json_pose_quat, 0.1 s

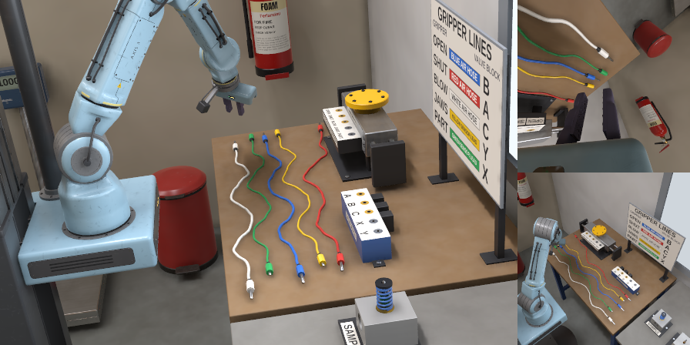R 397 346 145, 5 42 -90, -83 52 20, 24. Camera 370 -1591 870, 4 90 -43, 99 -9 -11
{"arm": {"position": [0.397, 0.346, 0.145], "rotation": [0.125, -0.455, 0.863, 0.180], "gripper": 0.024}}

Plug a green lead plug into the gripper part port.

{"arm": {"position": [0.408, 0.366, 0.117], "rotation": [0.131, -0.525, 0.825, 0.164]}}
